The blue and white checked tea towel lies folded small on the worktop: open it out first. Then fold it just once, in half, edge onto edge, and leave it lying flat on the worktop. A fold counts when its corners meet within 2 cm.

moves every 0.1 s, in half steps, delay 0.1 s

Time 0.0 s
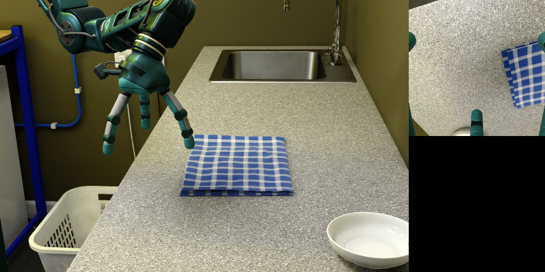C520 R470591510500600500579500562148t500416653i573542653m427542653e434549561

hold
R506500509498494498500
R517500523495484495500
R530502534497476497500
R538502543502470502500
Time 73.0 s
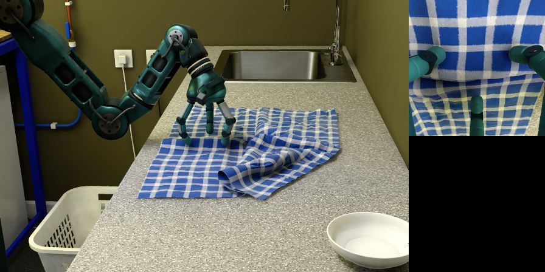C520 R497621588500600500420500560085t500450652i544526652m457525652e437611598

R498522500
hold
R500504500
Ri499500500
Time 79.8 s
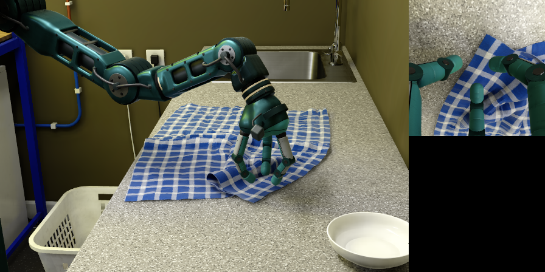C520 R525616518500600501427499568037t500471652i523513652m477513652e457577560

R500528500
R500526500
R500524500
R500522500
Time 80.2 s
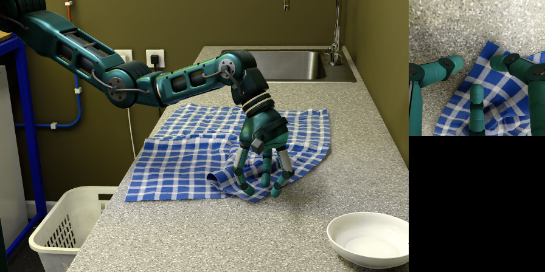C520 R525623518500600501427499568039t500472653i524514653m476514652e456579560

hold
hold
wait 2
Rt500505500i496498500m503498500
hold
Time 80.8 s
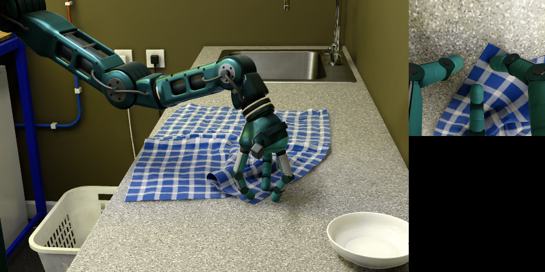C520 R525624517500600500427500568038t500472653i523513652m476514652e456579561

Rt500505500i496498500m503498500
R500504500t500505500i496498501m503498501
Rt500505500m503498501
Rt500505500i496498500m504498500
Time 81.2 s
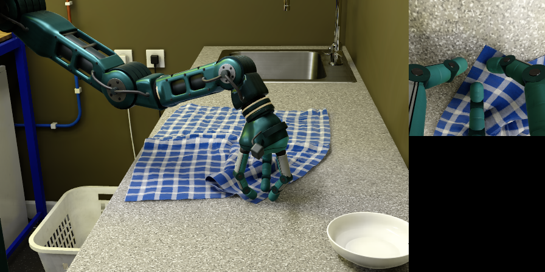C520 R525624518500600500427500568028t500479653i519511652m479512652e456580561

Rt500505500i495497500m505497500
Rt500505500i495497500m505497500
Rt500505500i496497500m505497500
Rt500505500i495497500m505497500
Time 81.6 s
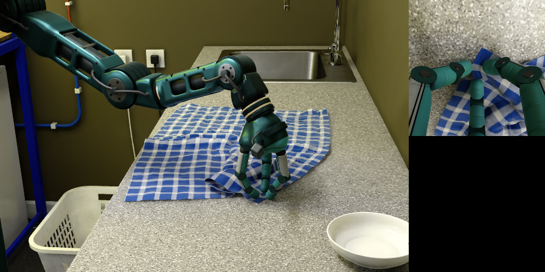C520 R525624517500600500427500568016t500486653i514508653m484509653e456579561

Rt500506500i495497500m505497500
Rt500506499i495497499m505497499
Rt500507499i494497499m502499499
Rt500506499i494497499
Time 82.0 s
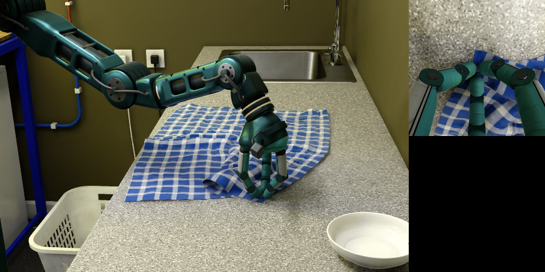C520 R525624518500600500427500568006t500492653i510506653m487507653e456579561

Rt500505500
Rt500505500i494497500
Ri494497499
Ri493496499
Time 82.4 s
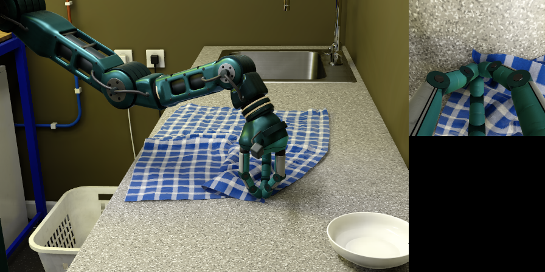C520 R525624517500600500427500568003t500495654i508504654m487508653e456579560

Rt500507497i493496496m505497498
Rt500512494i488493492m511494495
Rt500516491i483490488m515491492
Ri482489488m514492492
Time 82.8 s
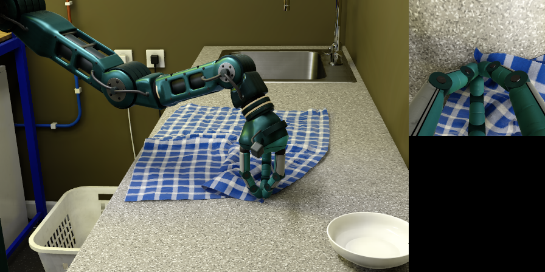C520 R525624517500600500427500568000t500496654i508504654m490506652e456579561

Rm512493493
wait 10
R506496499
R512482497
R517464494
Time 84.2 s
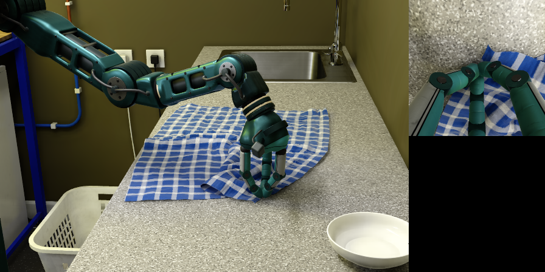C520 R526622517499600501427499568000t500496654i507504654m492504651e457577560

R519452492
R519448492
R519450494
R513468495t500509495i487493493m505497497
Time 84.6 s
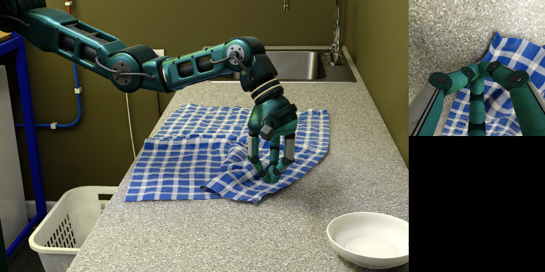C520 R530612516500600501427499568000t500496654i507504654m492504651e460567558

Rt500507495
Rt500507494
hold
R498500502t500505496i491495494m503498498
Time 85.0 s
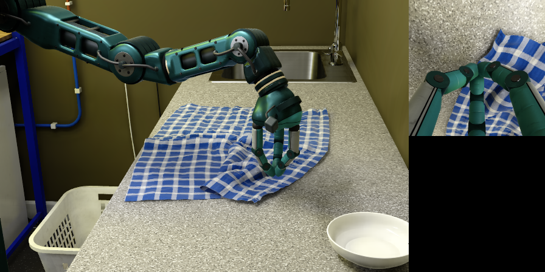C520 R531611515500600500427499568000t500494653i507504654m492504651e461565558

R491508506t500498498i498499496m498501499
R484516512t500487499i510506498m489506501
R479522515t500478501i518511500m484510502
R477520516t500480501i518510501m485508502
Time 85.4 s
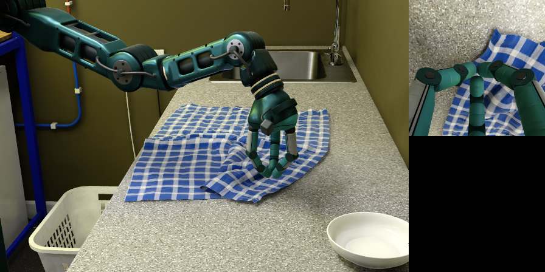C520 R528613517500600500427500568020t500481652i515508652m484510651e459572559

R476520514
R480518513
R490512509t500499500i501501500
R497504503t500501500
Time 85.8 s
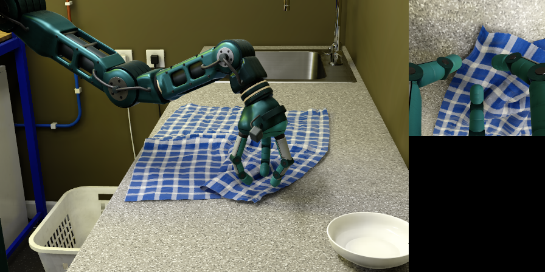C520 R524617520500600500427500568042t500470653i526515653m475515652e456580561

hold
hold
R507510505
R512520508
R512526508
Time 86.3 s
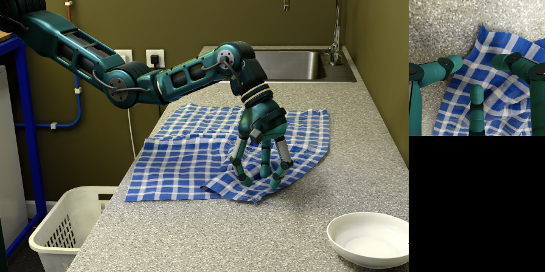C520 R525618520500600501427499568042t500471653i526515653m475515652e456579561

R507526505
R503524503
R500520502
R500512500
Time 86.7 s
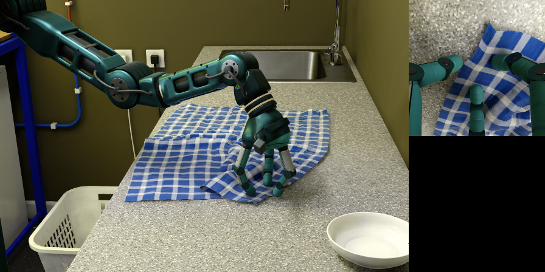C520 R526624521500600500427499568042t500471653i526515653m475515652e456580562

hold
hold
Rt500504500i498499500m502499500
Rt500506500i496498500m504498500
Rt500506500
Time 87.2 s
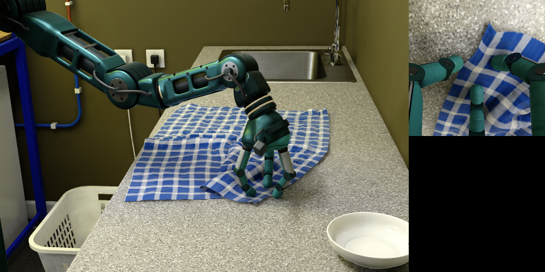C520 R526624521500600500427500568037t500475653i524514652m476514652e456580562

Rt500506499i496498500m504498500
R500506502t500506499i496498500m504498500
Rt500505500i496498500m504498500
Rt500504500i497498500m504498500
